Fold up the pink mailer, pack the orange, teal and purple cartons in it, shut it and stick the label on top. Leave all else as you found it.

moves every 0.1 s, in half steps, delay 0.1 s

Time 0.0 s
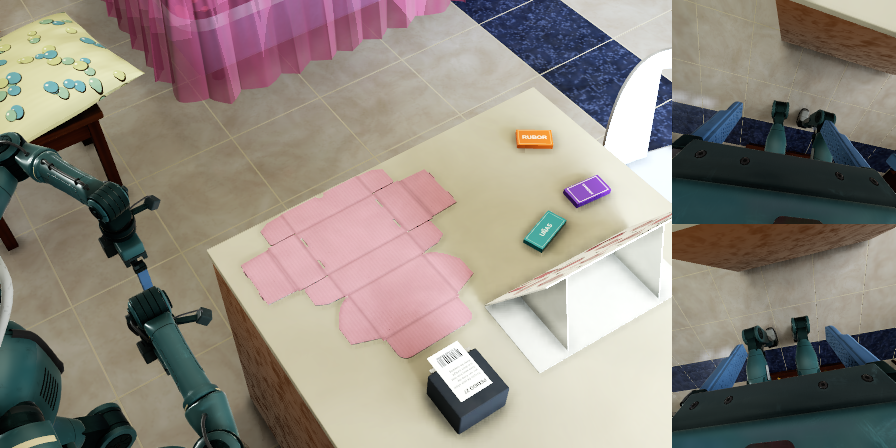C552 R408851440499600500555501416110e444805374 L381849498500600500554500416110e319805541

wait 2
B501502500
B503505500
B504508500
B506510500
B507512500
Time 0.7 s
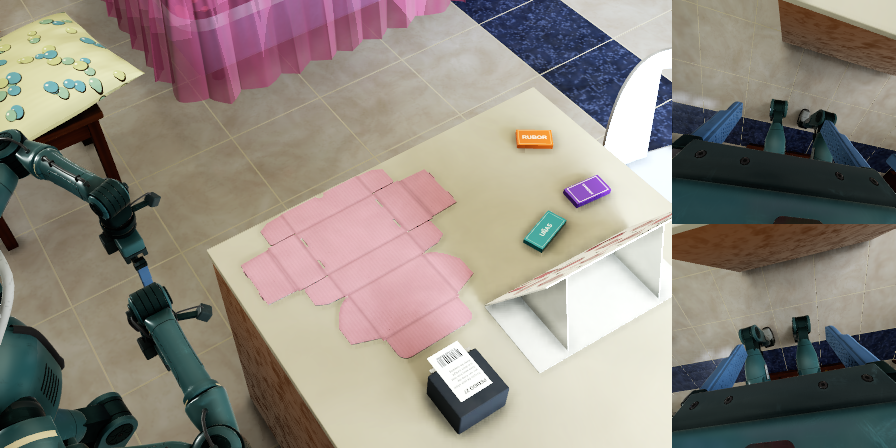C552 R408851443499600500555501416110e444805376 L380849501500600500554500416110e319805543

B508514501
B509517501
B510519500
B512521500
B513523501
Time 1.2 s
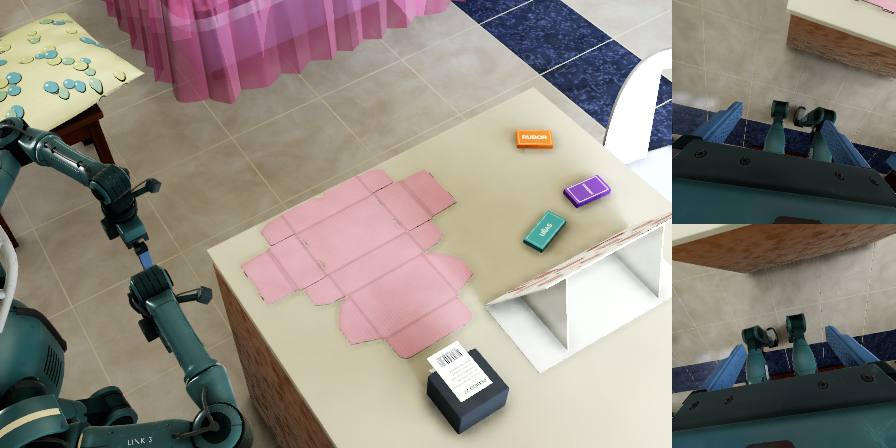C552 R407851453499600500555501416110e443805386 L379849511500600500555500416110e318805553

B514525501
B515527501
B516529500
B517530500
B518531501
